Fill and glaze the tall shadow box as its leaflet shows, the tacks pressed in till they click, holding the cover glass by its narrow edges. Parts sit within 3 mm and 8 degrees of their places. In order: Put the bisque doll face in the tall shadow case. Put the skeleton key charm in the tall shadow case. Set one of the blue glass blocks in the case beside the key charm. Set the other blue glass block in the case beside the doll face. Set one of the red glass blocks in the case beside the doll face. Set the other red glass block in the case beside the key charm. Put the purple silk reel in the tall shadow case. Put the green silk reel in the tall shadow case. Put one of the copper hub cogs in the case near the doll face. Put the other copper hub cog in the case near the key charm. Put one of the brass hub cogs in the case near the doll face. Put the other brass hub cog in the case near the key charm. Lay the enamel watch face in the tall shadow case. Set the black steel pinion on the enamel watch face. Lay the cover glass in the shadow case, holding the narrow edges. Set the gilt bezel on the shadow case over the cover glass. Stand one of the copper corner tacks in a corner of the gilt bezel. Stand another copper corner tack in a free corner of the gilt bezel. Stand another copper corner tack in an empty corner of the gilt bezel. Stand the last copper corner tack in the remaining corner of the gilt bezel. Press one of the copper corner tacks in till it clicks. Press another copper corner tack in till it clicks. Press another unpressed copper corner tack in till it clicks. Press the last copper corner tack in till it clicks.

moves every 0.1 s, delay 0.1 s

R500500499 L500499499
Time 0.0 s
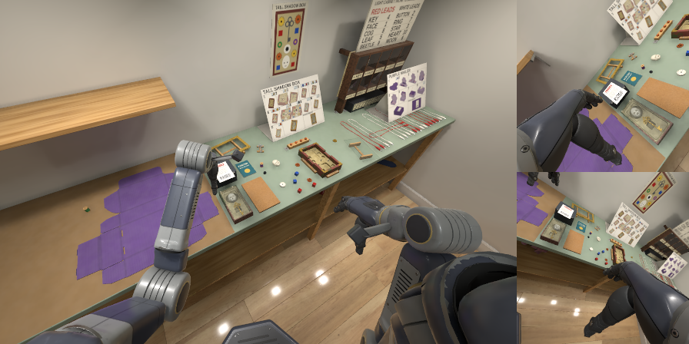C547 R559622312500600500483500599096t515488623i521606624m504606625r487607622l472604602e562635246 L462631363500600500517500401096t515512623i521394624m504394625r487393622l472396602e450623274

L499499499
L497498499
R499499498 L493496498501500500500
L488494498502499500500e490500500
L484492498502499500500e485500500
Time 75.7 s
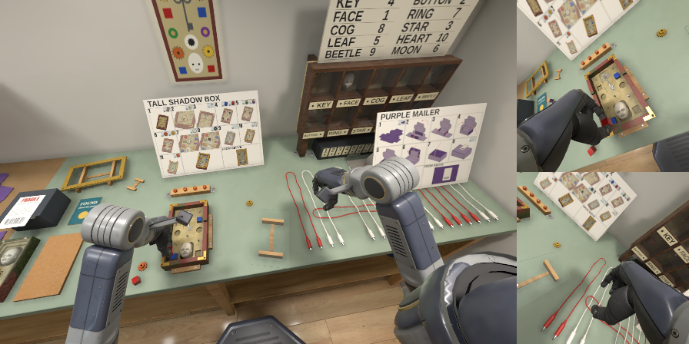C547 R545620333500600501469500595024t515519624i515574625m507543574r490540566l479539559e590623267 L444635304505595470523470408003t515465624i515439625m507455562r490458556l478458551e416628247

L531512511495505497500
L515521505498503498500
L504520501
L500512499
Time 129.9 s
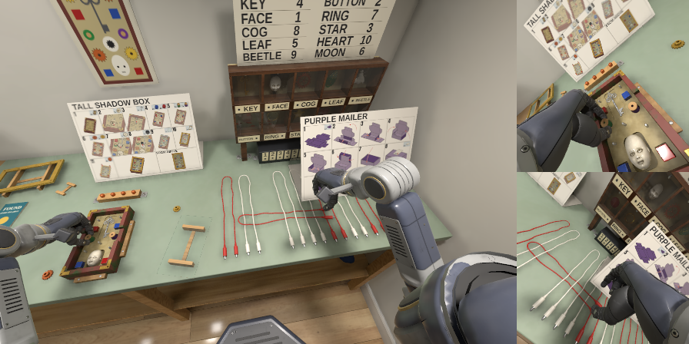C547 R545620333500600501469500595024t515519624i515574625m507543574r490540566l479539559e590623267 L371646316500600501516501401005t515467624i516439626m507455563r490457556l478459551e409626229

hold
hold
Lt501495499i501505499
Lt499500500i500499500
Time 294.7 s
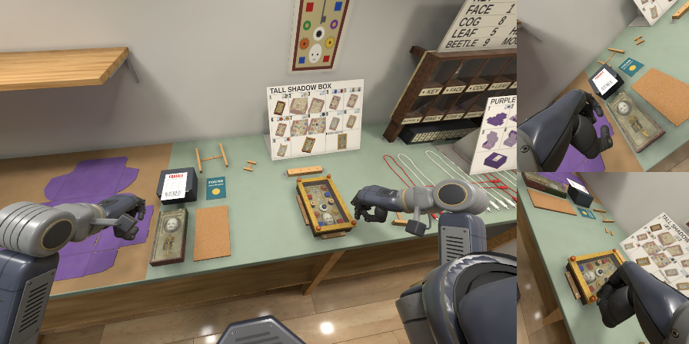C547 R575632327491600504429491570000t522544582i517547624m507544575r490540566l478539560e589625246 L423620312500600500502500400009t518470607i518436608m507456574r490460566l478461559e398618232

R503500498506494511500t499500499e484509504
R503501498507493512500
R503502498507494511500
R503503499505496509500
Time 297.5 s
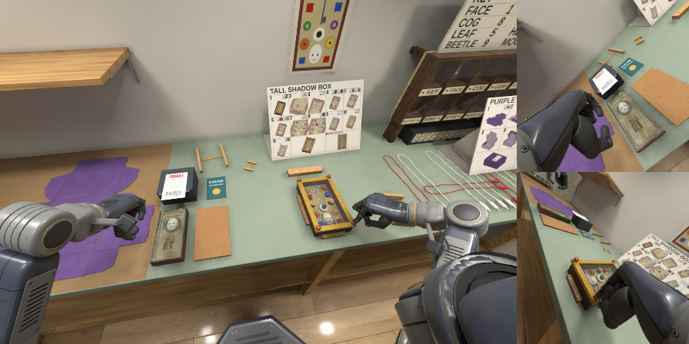C547 R576638328468594514426467559000t521544581i517547624m507544575r490540566l478539560e579631249 L423620312500600500502500400009t518470607i518436608m507456574r490460566l478461559e399618232

R499493499
R492485498
R483482496i500501500
R470488494
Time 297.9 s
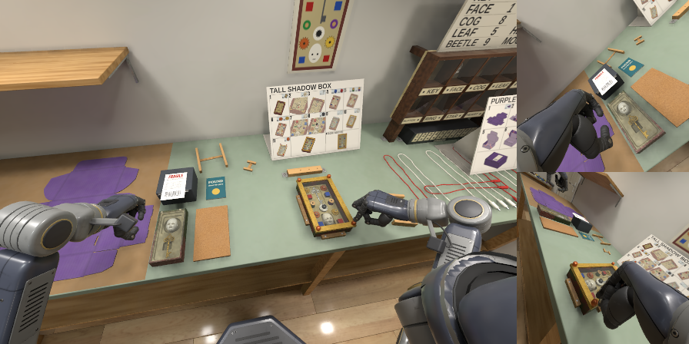C547 R572633326469594513426468559000t521544581i518546624m507544575r490540566l478539560e578631249 L423620312500600500502500400009t518470607i518436608m507456574r490460566l478461559e398618232

R459495493i500501500
R455499493i500501500e460512500
R457500493
R466502494i500501500
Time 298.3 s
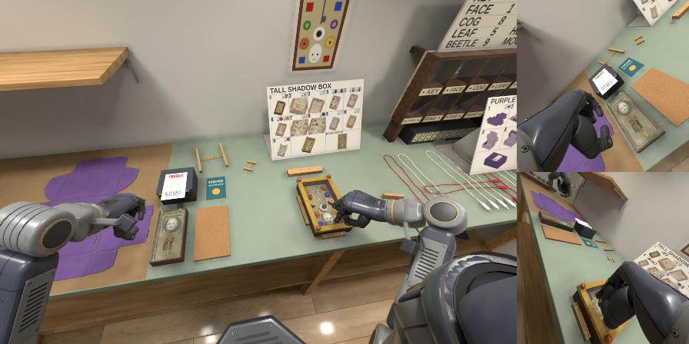C547 R552632323469594513426468559000t521543581i518545623m507544575r490540566l478539560e563635248 L423620312500600500502500400009t518470607i518436608m507456574r490460566l478461559e398618232

R477504495
R489505497i500501500
R497505498
R501505499
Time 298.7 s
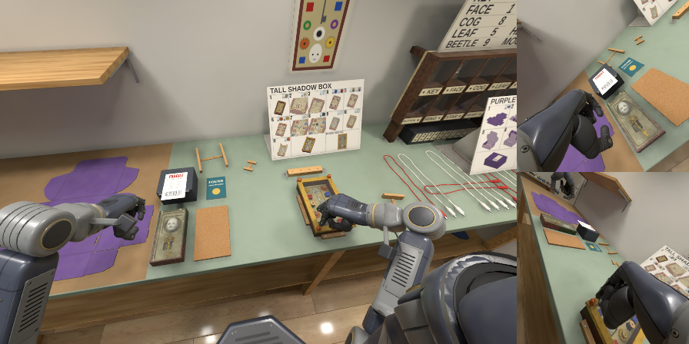C547 R547634322469594513426468559000t521543581i518545623m507544575r490540566l478539560e554636247 L423620312500600500502500400009t518470607i518436608m507456574r490460566l478461559e398618232

Ri499500500
hold
Ri500502501
Ri500502501
Ri500502501
Ri499502501
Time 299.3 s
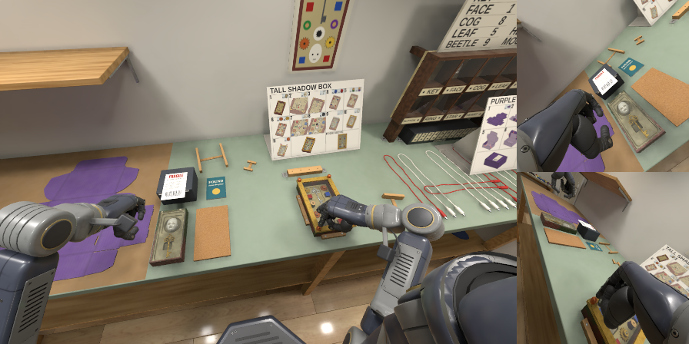C547 R547635322469594513426468559000t521544581i517547624m507544575r490540566l478539560e554636247 L423620312500600500502500400009t518470607i518436608m507456574r490460566l478461559e398618232

hold
R500500499
R500502499
R500503499
R500504499
R500506499
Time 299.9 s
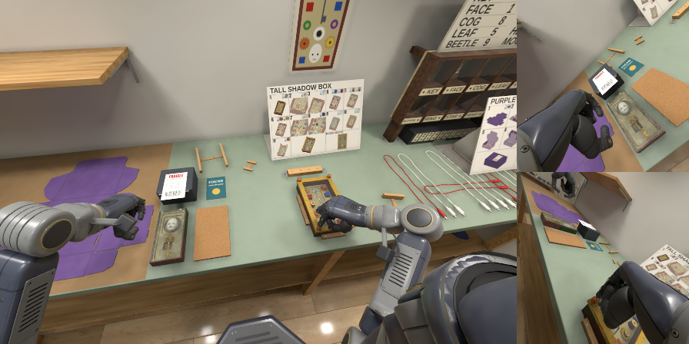C547 R547636322469594513426467559000t521544581i517547624m507544575r490540566l478539560e553636247 L423620312500600500502500400009t518470607i518436608m507456574r490460566l478461559e398618232

R501507499501500501500
R501506499
R501506499
R501508500
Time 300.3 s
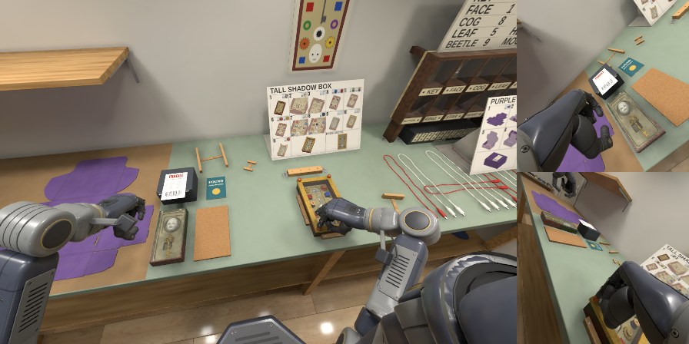C547 R547638323468594514426466558000t521544581i517547624m507544575r490540566l478539560e550636247 L423620312500600500502500400009t518470607i518436608m507456574r490460566l478461559e398618232

R501509500
R501509500i500502501
R501509500
hold
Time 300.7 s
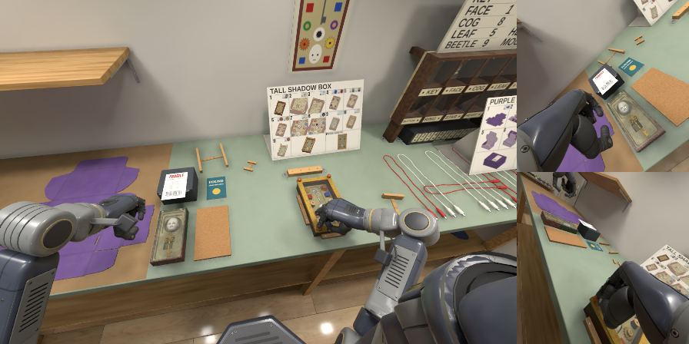C547 R547638323467593514426465558000t521544581i517548625m507544575r490540566l478539560e550636247 L423620312500600500502500400009t518470607i518436608m507456574r490460566l478461559e399618232

hold
hold
R501510501i500499500
R501512501
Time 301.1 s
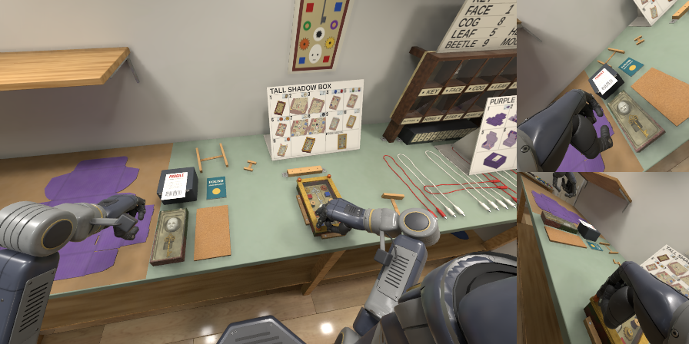C547 R547638323467593514426465558000t521544581i517548625m507544575r490540566l478539560e550636247 L423620312500600500502500400009t518470607i518436608m507456574r490460566l478461559e399618232

R501512500498500499500
R501513500
hold
hold
R501505501
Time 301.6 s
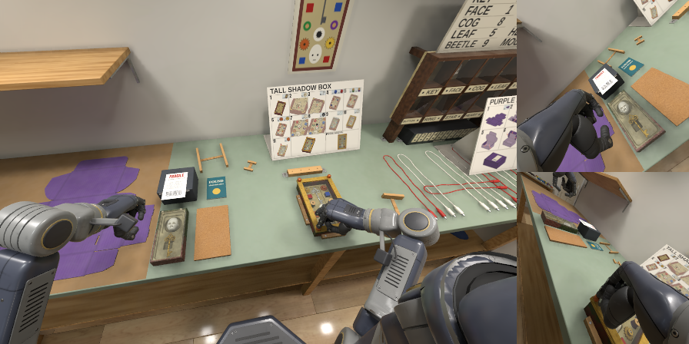C547 R547638323468594514426466558000t521544581i517548625m507544575r490540566l478539560e550636248 L423620312500600500502500400009t518470607i518436608m507456574r490460566l478461559e399618232

R501496502
R499487506
R498480513i499501500
R497485526i500501500e539495513
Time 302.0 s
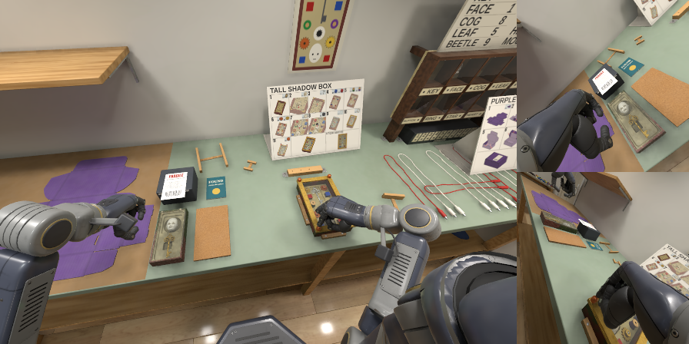C547 R547634324468594513426467559000t521544581i517547624m507544575r490540566l478539560e559636248 L423619312500600500502500400009t518470607i518436608m507456574r490460566l478461559e398618232

R494494538
R493499544
R493501545i500502501
R493501545
